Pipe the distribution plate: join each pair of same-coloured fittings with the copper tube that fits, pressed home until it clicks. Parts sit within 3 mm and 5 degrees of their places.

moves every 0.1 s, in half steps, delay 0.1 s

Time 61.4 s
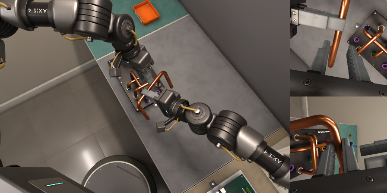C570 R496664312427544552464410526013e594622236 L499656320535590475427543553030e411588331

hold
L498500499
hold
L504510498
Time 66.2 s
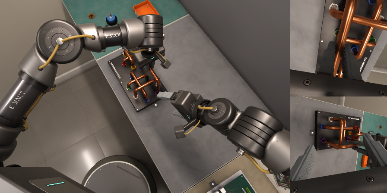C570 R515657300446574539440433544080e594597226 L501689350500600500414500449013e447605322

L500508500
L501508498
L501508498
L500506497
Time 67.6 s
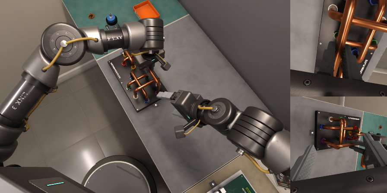C570 R515657300446574539440433544080e594597226 L501693349499600500414499449013e448608322

L500516500
L500514500
L500518500
L500522500
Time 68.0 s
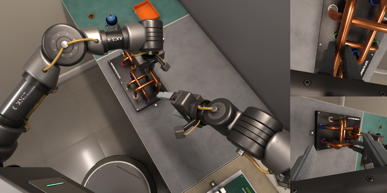C570 R515657300446574539440433544080e594597226 L501695349499600500414499449013e448609322

hold
hold
L501508498
L501498498
L501496498
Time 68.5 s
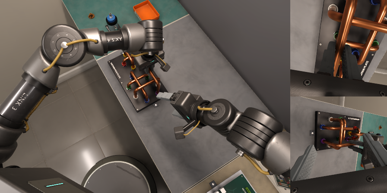C570 R515657300446574539440433544080e594597226 L501695350500600500414500449013e448609322

L501494498500500500511
hold
hold
hold
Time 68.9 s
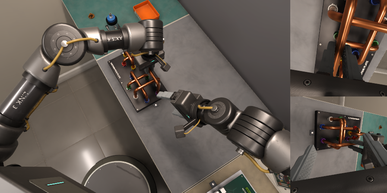C570 R515657300446574539440433544080e594597226 L501695350499600500414499449021e448609322

R502500497498500499500 L497496500
R518496481497500495500 L499474502
R538490459495500491500 L496444502
R561486431490500487500 L480412499
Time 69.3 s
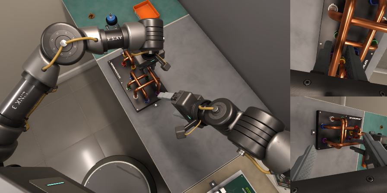C570 R517657299447576538439435544080e594596225 L501692350499600500414499449024e447607322

R578482412487500482500e515470417 L460396499500500500540e454414499
R581482408485500478500e511468416 L440400501500500500540e436410503
R575482416486500479500e506474425 L428416504500500500540e428424507
R554488438487498484500e502484446 L439442505498500499540e441446507
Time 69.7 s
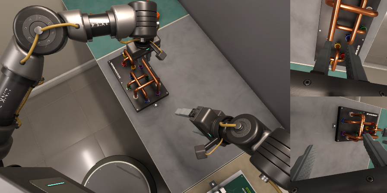C570 R532654283457584532432446549080e598591209 L494673350499600500414500449026e439592322

R534492463490498490500 L461464504499500502539e465460495
R519498482 L483486502499500502500e487478494
hold
L500500500
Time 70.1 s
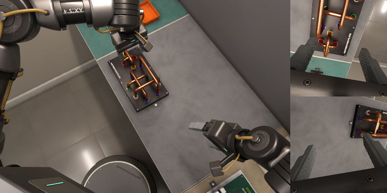C570 R540652273463589526427455552080e598589201 L485664350499600500414500449080e430583322

hold
hold
hold
hold
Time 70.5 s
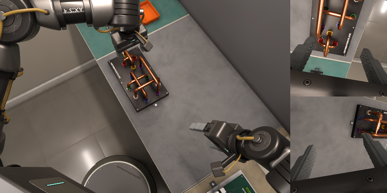C570 R540652273463589526427455552080e598589201 L484664351499600500414499449080e430583322

hold
hold
R500500500 L500500500
hold
L500502500
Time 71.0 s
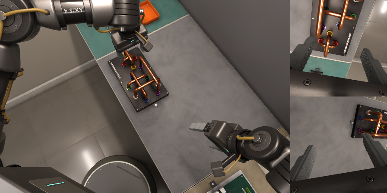C570 R540652273463589526427455552080e598589201 L485664351499600500414499449080e430583322

hold
hold
hold
hold
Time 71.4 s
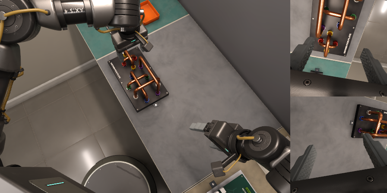C570 R540652273463589526427455552080e598589201 L485664351499600500414499449080e430583322

hold
hold
hold
hold
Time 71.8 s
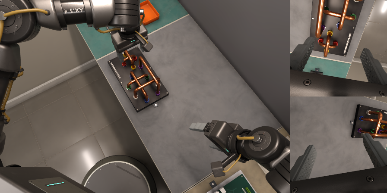C570 R540652273463589526427455552080e598589201 L485664351499600500414499449080e430583322

hold
hold
hold
hold
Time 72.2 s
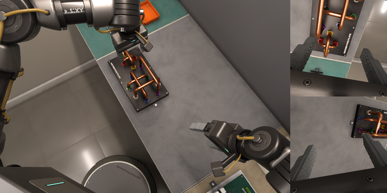C570 R540652273463589526427455552080e598589201 L485664351499600500414499449080e430583322

done
